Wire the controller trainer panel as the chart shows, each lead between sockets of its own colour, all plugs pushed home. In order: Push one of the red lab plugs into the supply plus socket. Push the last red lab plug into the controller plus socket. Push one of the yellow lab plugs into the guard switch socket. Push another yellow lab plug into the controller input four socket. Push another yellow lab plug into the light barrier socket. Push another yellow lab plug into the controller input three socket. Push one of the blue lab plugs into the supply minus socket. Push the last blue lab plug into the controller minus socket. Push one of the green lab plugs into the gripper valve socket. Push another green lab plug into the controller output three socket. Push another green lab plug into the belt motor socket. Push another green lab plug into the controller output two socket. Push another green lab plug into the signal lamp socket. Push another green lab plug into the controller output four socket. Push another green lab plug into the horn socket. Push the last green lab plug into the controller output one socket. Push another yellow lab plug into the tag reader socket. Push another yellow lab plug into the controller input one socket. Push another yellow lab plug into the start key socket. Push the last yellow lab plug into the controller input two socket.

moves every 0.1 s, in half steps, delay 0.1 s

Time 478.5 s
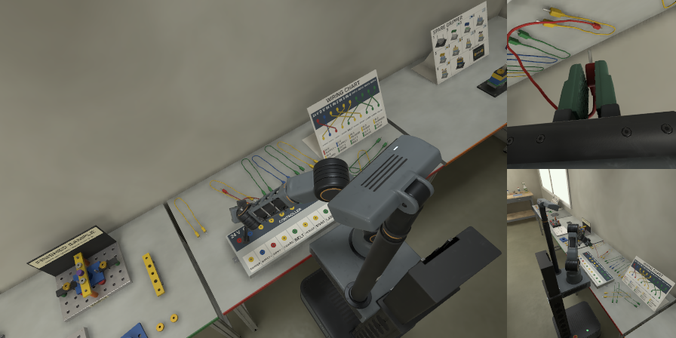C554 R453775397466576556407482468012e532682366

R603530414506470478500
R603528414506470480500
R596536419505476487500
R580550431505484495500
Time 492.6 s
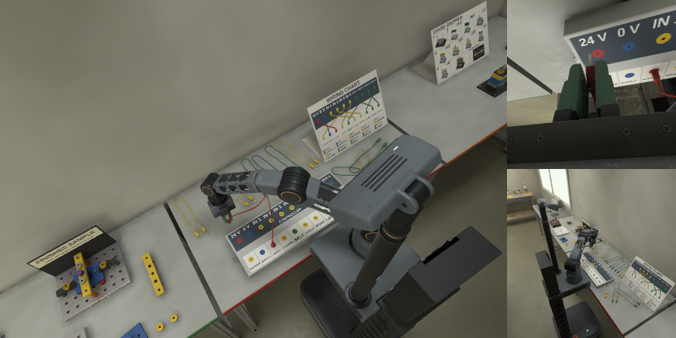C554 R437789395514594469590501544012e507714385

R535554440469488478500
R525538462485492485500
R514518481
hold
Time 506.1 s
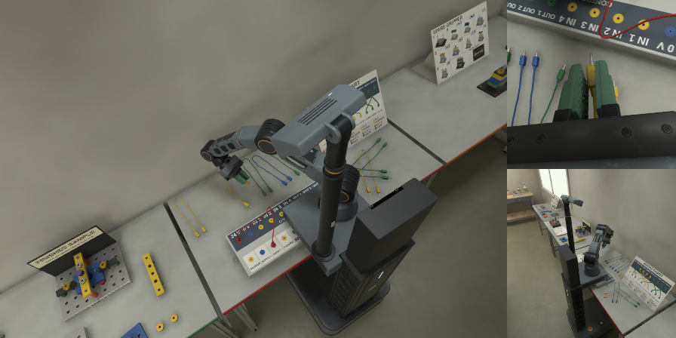C554 R458773434564563457446498416012e491702429

R512356477510494529500
R512358477513494532500
R512360477513494536500
R510362478514494538500
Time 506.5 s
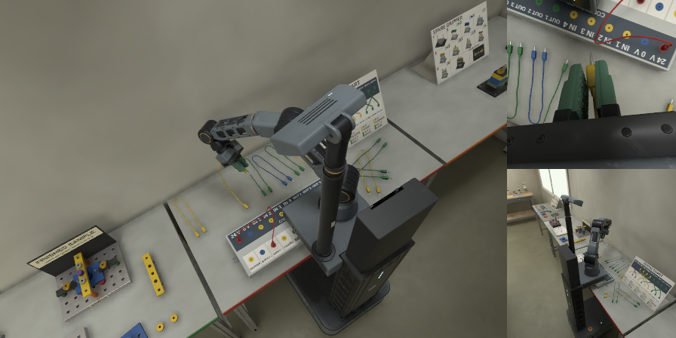C554 R460743429550579465451493413012e509683419

R508366478512496540500
R508370480512496540500
R506374480512494540500
R503384483512494538500
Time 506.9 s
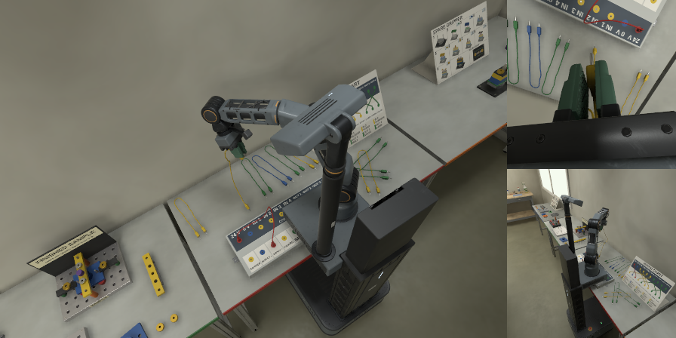C554 R462715424526593475456488411012e528673412

R496406493509498533500
R488430502507500523500
R477462515505502513500
R466488523504504507500
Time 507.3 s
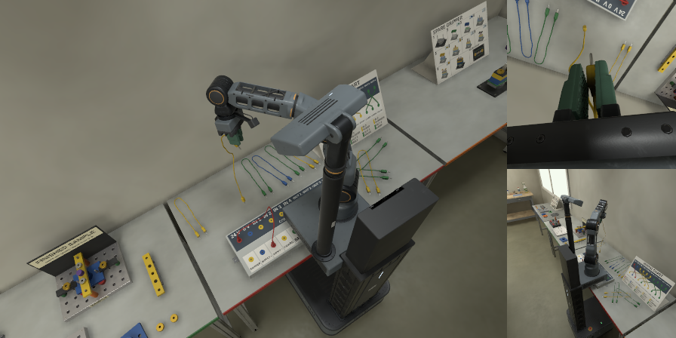C554 R461697423506598482461486409012e536670408

R458502533506510507500
R453506538510516508500
R449510541518526509500
R448514543525532511500
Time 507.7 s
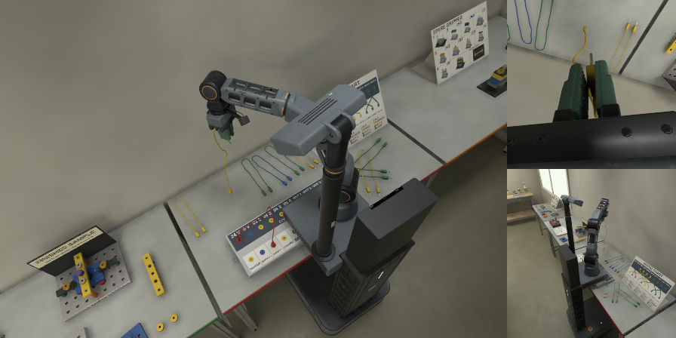C554 R452697430499599487454488412012e530672411

R446514544528536515500
R448514545528538517500
R448516545531540520500
R448518543531540522500
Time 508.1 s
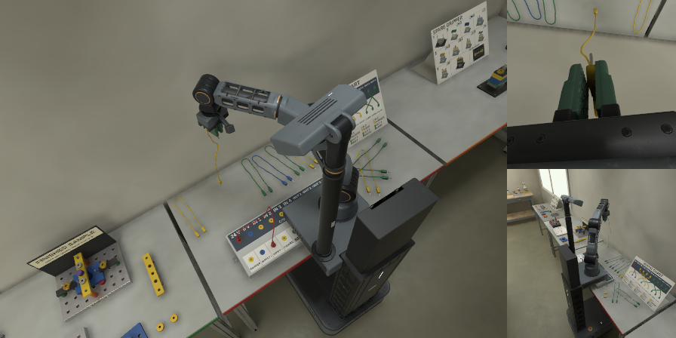C554 R441700440489599508432498426012e525674412

R451516541531538524500
R457518539530536527500
R473528528530532527500
R491544516527528523500
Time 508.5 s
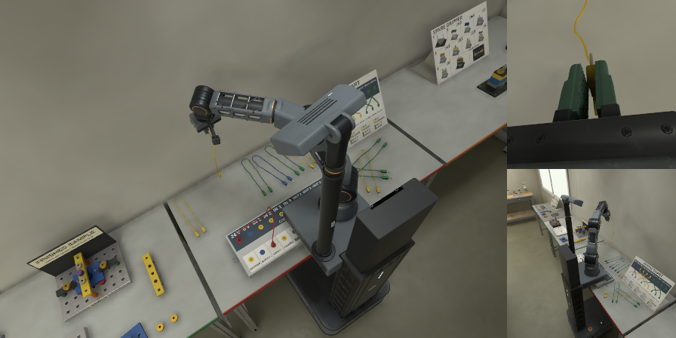C554 R431703448478592533415498447012e523674411

R514564499524522518500
R534582485519514512500
R550598473516508509500
R561606467512502508500
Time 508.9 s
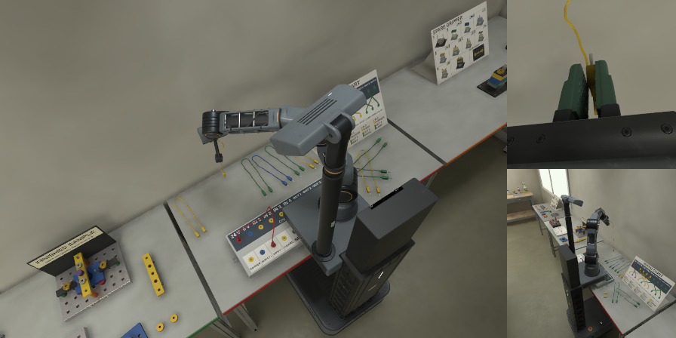C554 R435718447474582551409496460012e530672408

R564610464507498507500
R564612462503494505500
R561616461500492502500
R559618459495492497500
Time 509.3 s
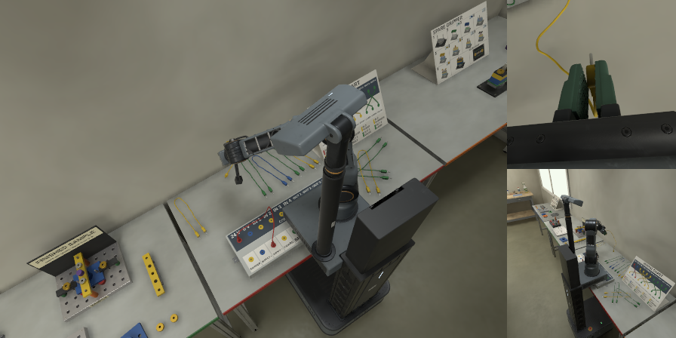C554 R448741440469578555410493457012e540669405

R557620460493490493500
R552614463490490492500
R534574477493494493500
R513528491
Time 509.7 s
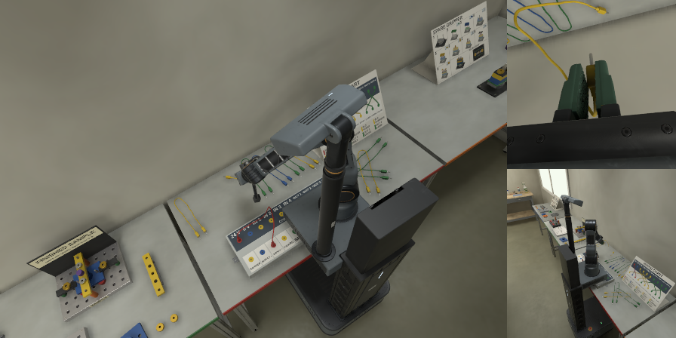C554 R459765432469581549412495452012e539670405

R502502498500500498500
R500498500
hold
hold
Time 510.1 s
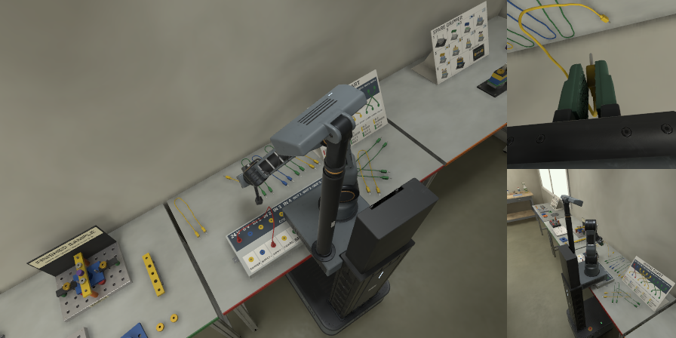C554 R459767432469582548413496452012e538670405

hold
hold
B499500500
B491500500
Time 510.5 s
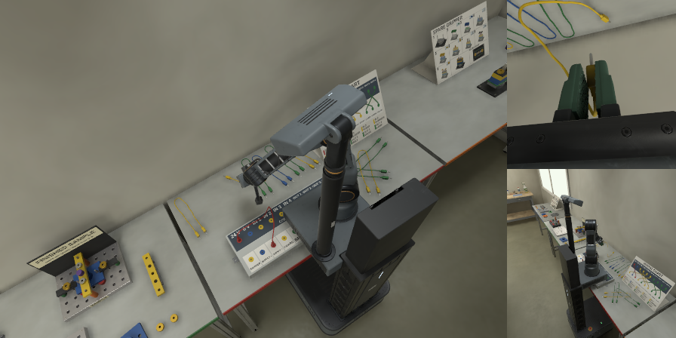C554 R459766432469582548413496452012e538670405

B479500500
B465500500
B453500500
B444500500
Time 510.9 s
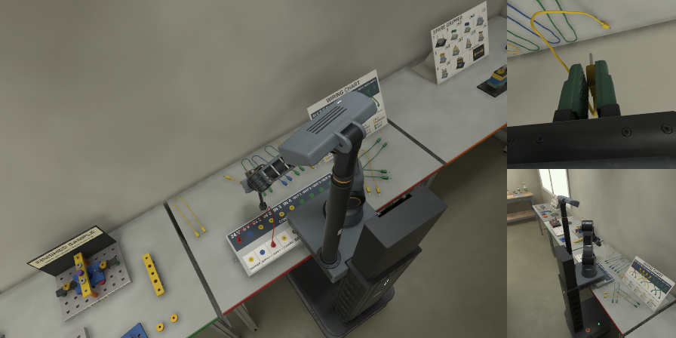C554 R464767423469582548413496452012e542670398

B438500500
B435500501
B435500501
B439500500
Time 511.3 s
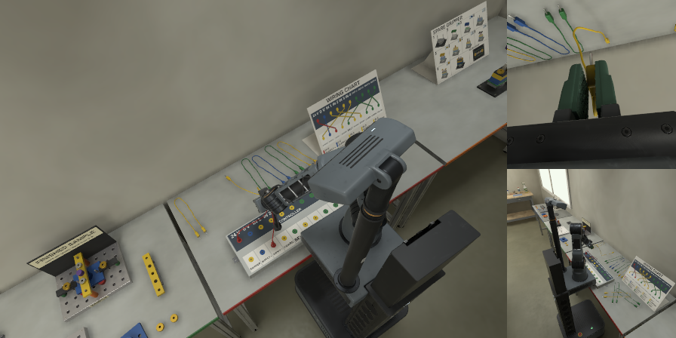C554 R477766400469582548413496452012e554670376

B446500500
B456500500
B468500500
B481500500
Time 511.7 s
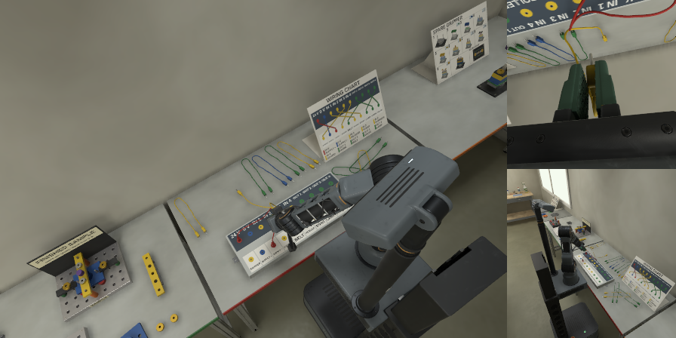C554 R488766382469582548413496452012e566670356

hold
hold
hold
hold
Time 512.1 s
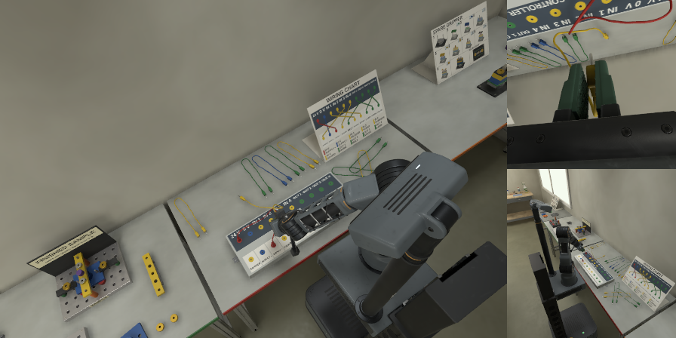C554 R489767379469582548413496452012e568670352

hold
hold
hold
R500526500
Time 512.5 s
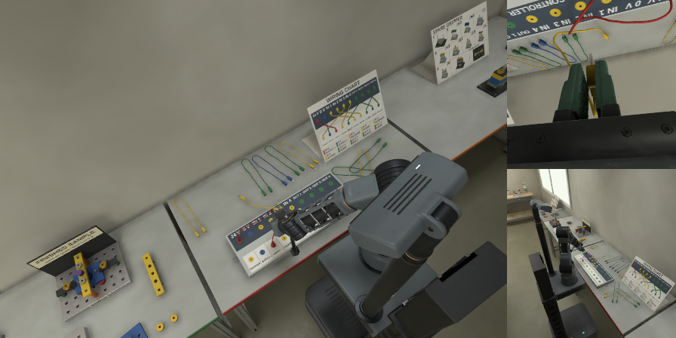C554 R490766379469582548413496452012e568670352

R500556500
R509576492500500498500
R520578480497498496500
R530556469497496495500
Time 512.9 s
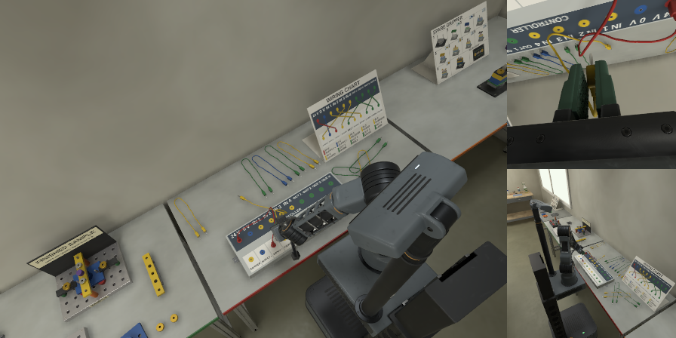C554 R490778378470582548413497452012e560671353

R534532467496496493500
R536518466496496493500
R531522473496498493500
R506546507
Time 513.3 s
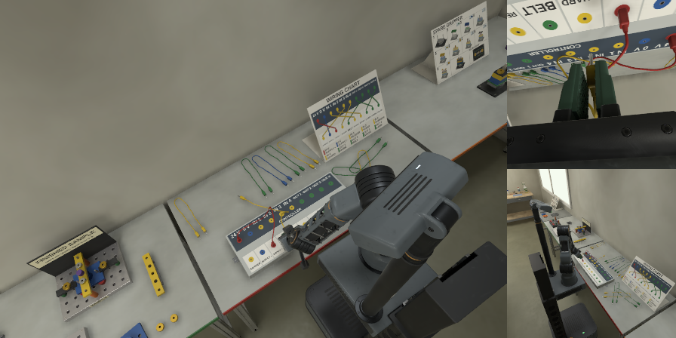C554 R497785371473585546414499449012e557672351

R480568541
R473564548498500498500
R483544534
R493520516
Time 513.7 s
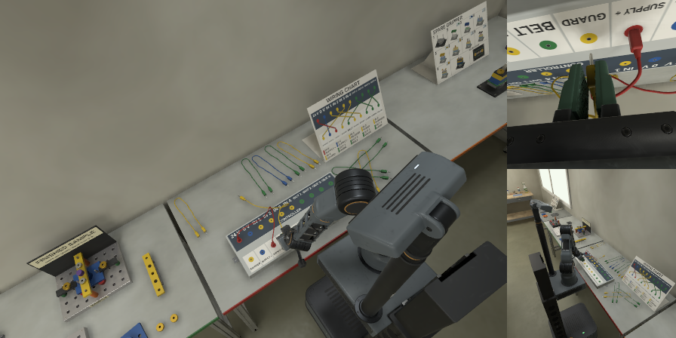C554 R494797378475586544414501449012e545678353

hold
hold
R500500500
hold
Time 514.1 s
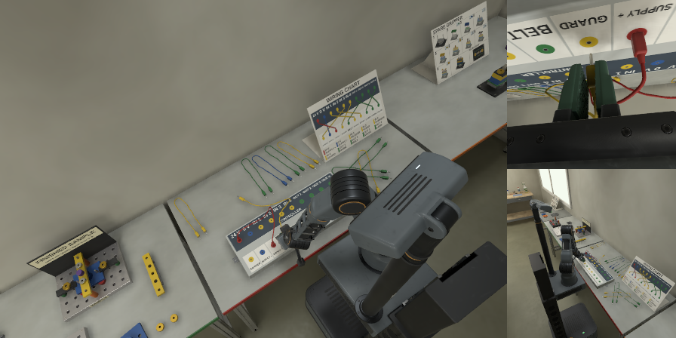C554 R494799379474586544414500449012e542679354

hold
hold
R502508500
R502516500
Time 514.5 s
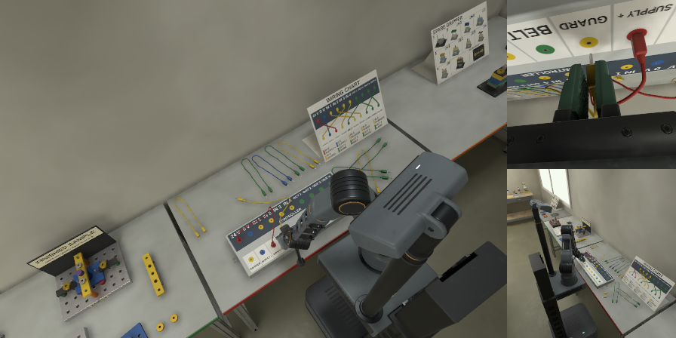C554 R494799379474586544414500449012e542679354

R502518500
R500514502498498502500
R500512502
R500512500500500500500
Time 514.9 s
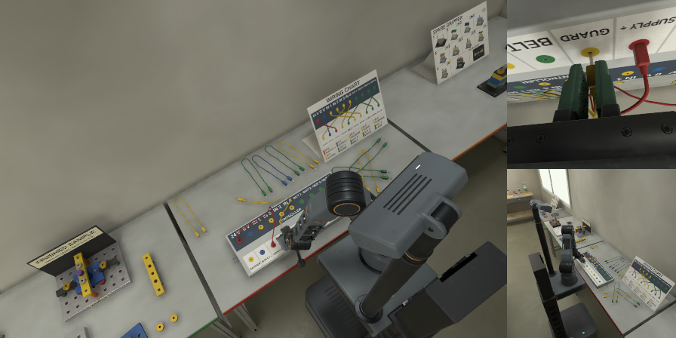C554 R494803379473586544414499448012e539681355

R500508498
R500504500
hold
hold
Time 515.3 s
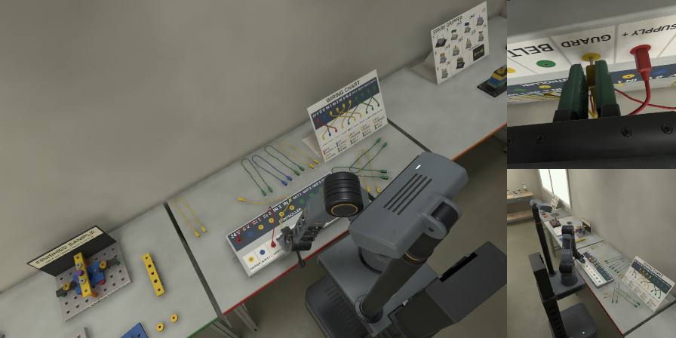C554 R494804379473586544414500449012e537682355

R500510500
R500518500
R500522500
R500520500
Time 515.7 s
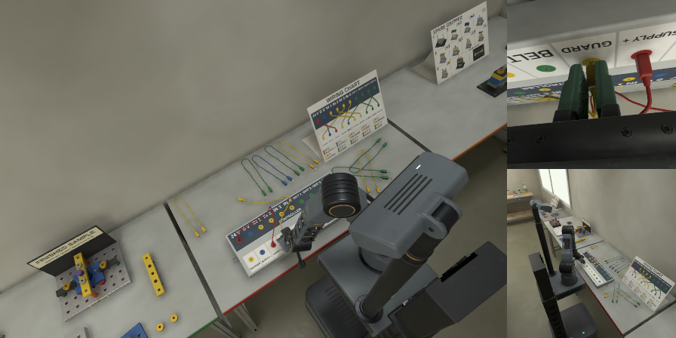C554 R494806379473585545414500449012e536683355

R500518500
hold
hold
R498500500500500500500
hold
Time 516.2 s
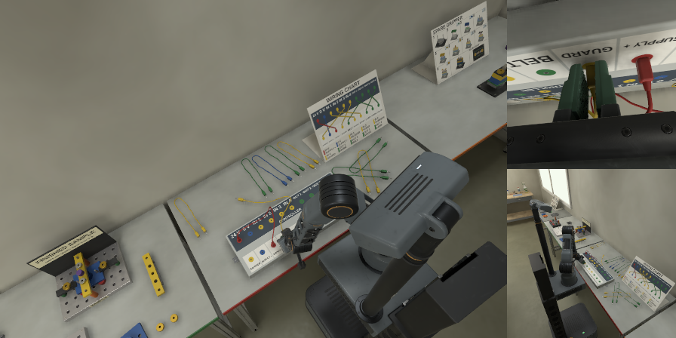C554 R494807379473585545414500449012e534684355

hold
hold
R500500500
hold
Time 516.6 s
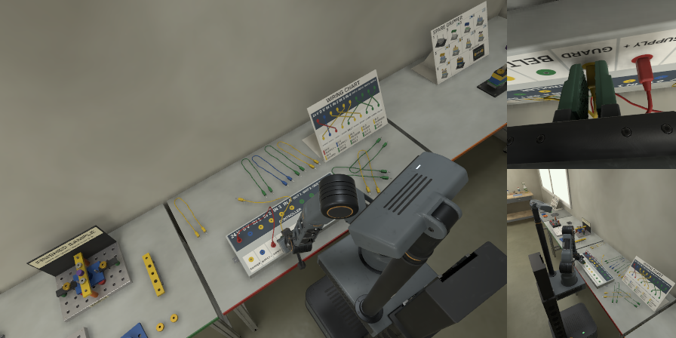C554 R494807379473585546414500449012e534684355

hold
hold
R500500500500500500514
R500500500500500500512
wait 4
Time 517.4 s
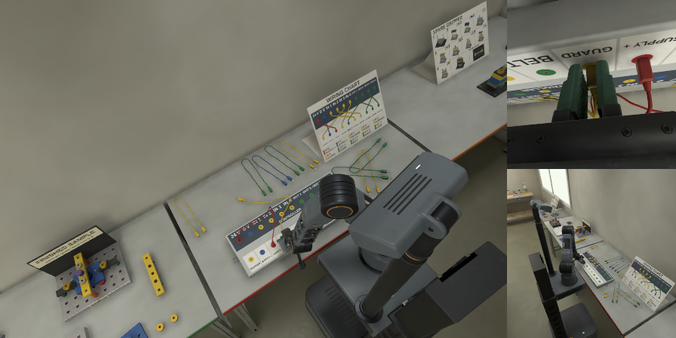C554 R494807379473585546414500449018e534684355

R500500500500500500508
R500488498498500498500
R501468494500502500500
R504442491500508502500
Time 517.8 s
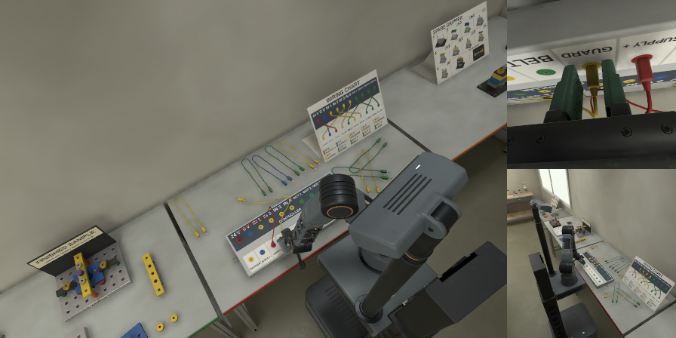C554 R494806379473585545414500449028e535684354

R508420490498514502500
R505412495491520504500
R502418500483528508500
R492430510478538511500
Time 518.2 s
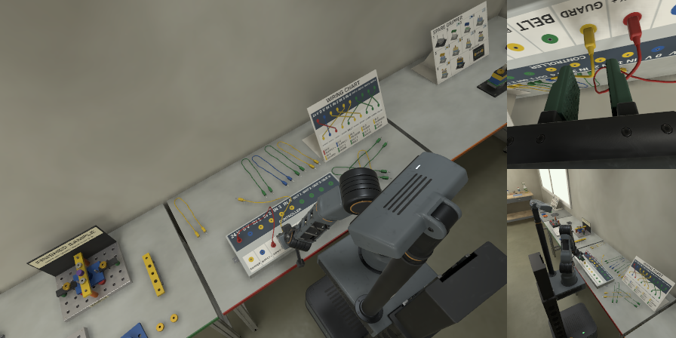C554 R495791377475586545410497457032e550675353

R480438520473544516500
R472446530469546519500
R468450535467548519500
R464456536466546521500
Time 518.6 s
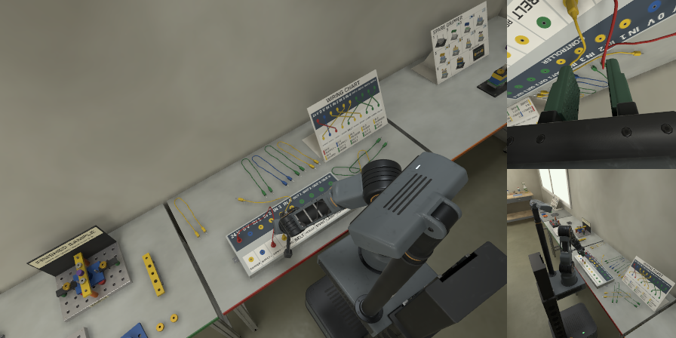C554 R492777381478591535403481487032e561671355

R462462534466544521500
R461470537464544522500
R459476537462542522500
R457484537460540523500
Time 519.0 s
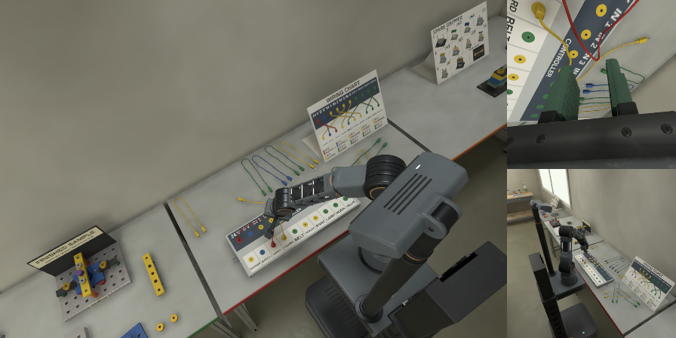C554 R484769388472594519408468524032e562671358

R455490540460540524500
R454494542462540526500
R450496545463538528500
R448498547463538530500
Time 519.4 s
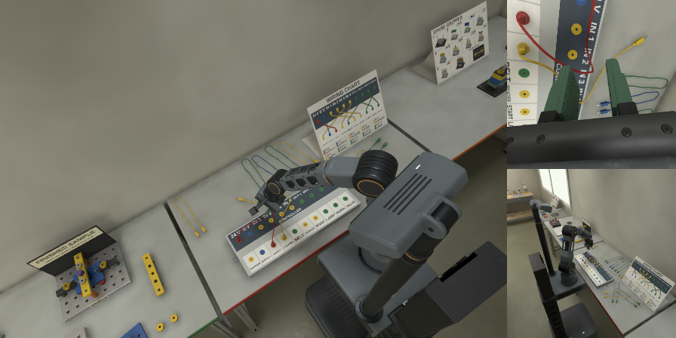C554 R475766397459591502426466558032e557673364

R447502550463538530528
R447508550466538532500
R447516552468538531500
R448522556472538530500
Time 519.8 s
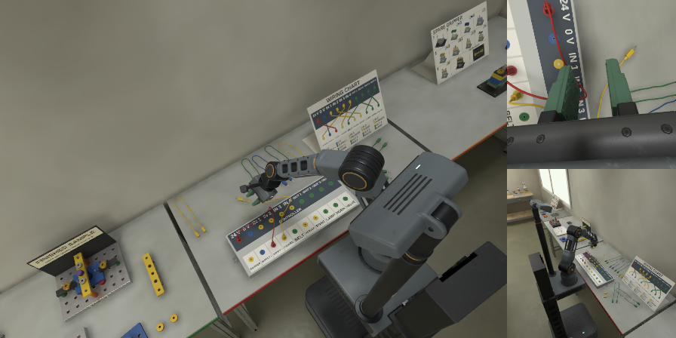C554 R464767407440579493453471583032e551678372

R447530560473540528500
R448540564475542528500
R450552563479542525500
R454566563480542522500
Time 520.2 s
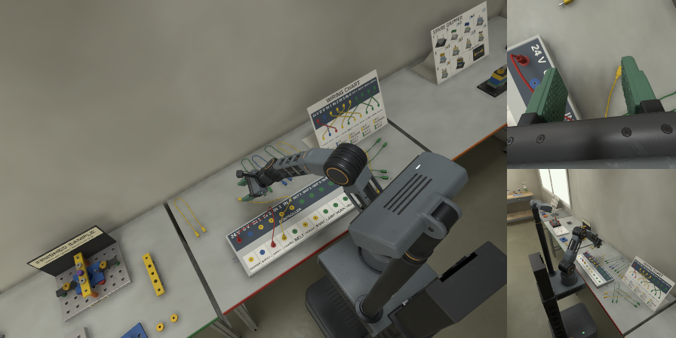C554 R453773420423564498484483597060e542686382

R459580559482542520500
R468594553485540515500
R478604543488534511500
R490592529493524506500
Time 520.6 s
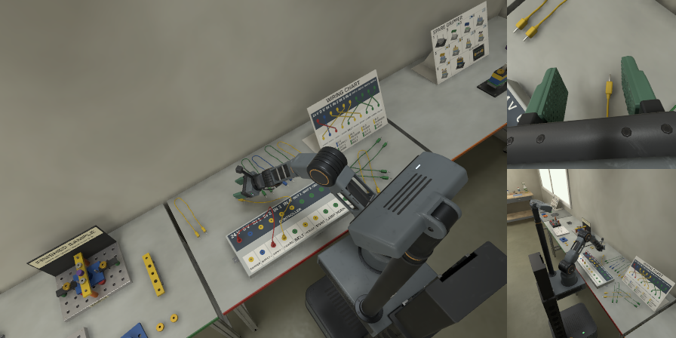C554 R444788433417553514514496599060e531700390

R499570515496514503500
R501540504
R500518498
R500504498
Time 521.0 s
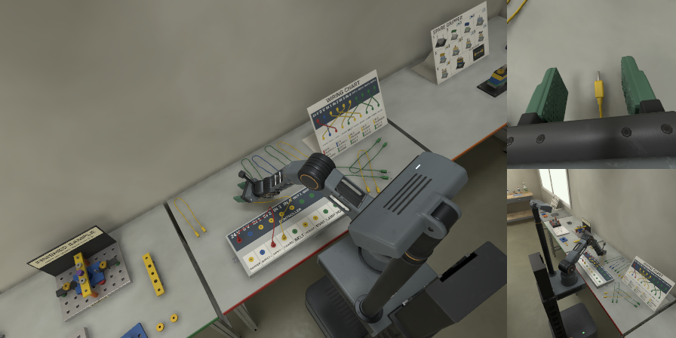C554 R443803437417552522526500597060e526711394

hold
R502500500500500500461
R502508500500502500500
R504520499500504500500
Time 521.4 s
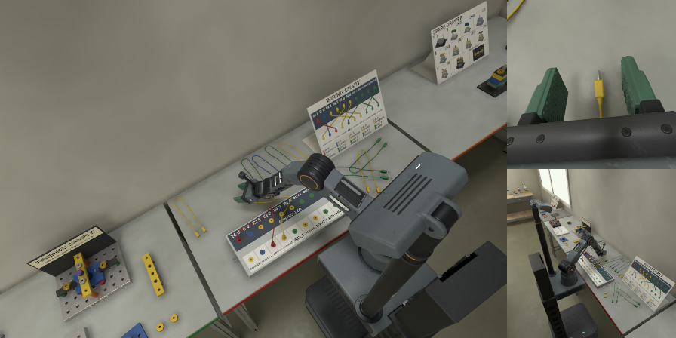C554 R443804437417552522526500597060e526712394

R506528499500506500500
R506530501500506500500
R506532501500506500500
R504534499
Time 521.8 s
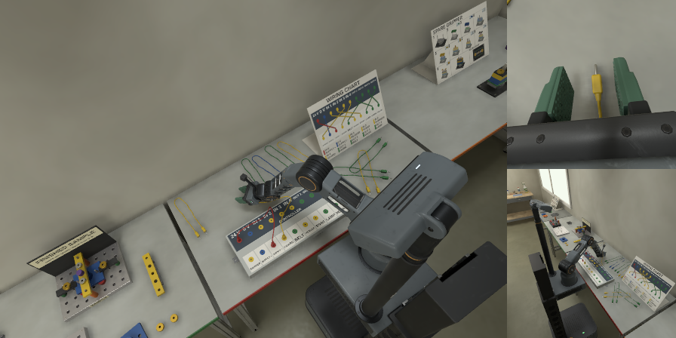C554 R444809437418552525529500596041e524715395

R500530500
R500524500
R500512500
hold
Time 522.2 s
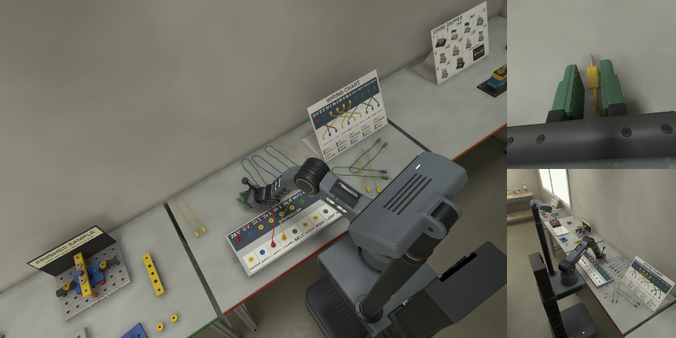C554 R444815437418552526531500595021e522719396

hold
R500500500500500500479
hold
hold
hold
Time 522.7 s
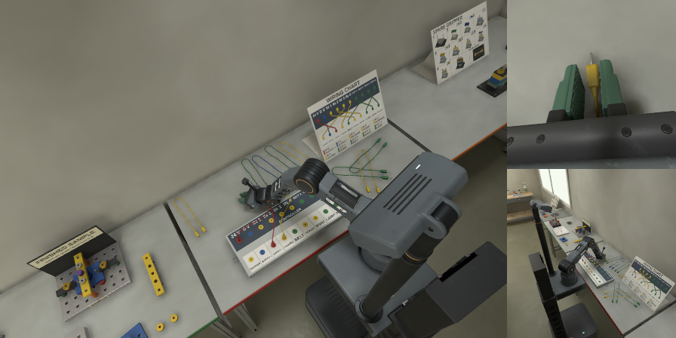C554 R444816437418552526531500595015e522720396

hold
hold
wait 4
R498470500500498500500
R498436500498498502500
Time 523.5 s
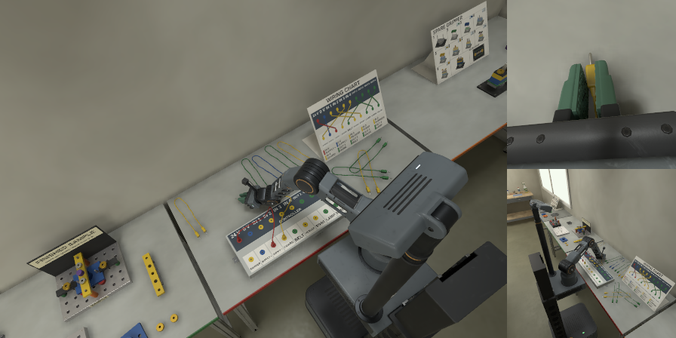C554 R444816437419552526531500595012e522720396

R500400502497496507500
R504382499494492509500
R511370494488484513500
R522372487485476515500
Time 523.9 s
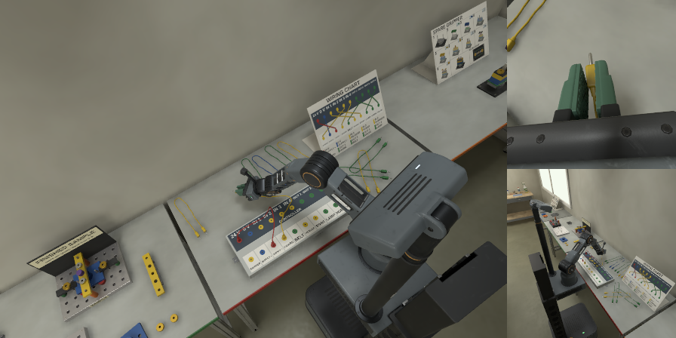C554 R445794437415548521526505596012e528707393

R532384477478468513500
R536402468473464506500
R541426463470462494500
R543444463472460481500
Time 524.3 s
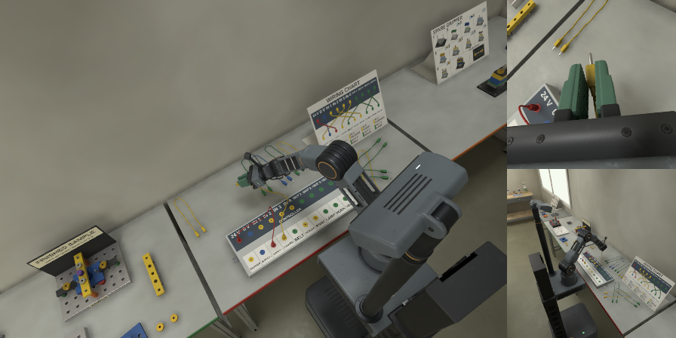C554 R451771431410543494504521598012e540693391

R546466464473462469500
R550482467477464458500
R551496471484470450500
R550504475489474445500
